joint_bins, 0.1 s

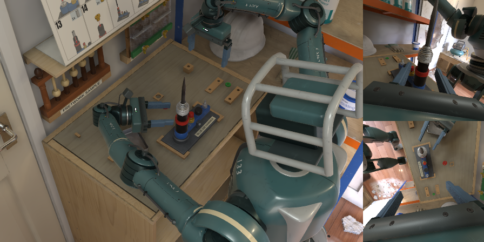R joints 131 47 -101 95 -60 107 -41, 420 -240 1226, -1 0 -100, 100 0 -1, 110. L joints 83 -9 -123 23 17 101 67, 467 -111 1036, -68 -72 -10, -72 69 -4, 60. Torso joints 419. Base. Camera -99 639 2101, 37 -54 -76, -80 -60 4

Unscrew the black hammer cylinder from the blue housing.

128 128 128 128 128 128 128 255 127 128 128 127 128 128 129 139 128 128 128 128
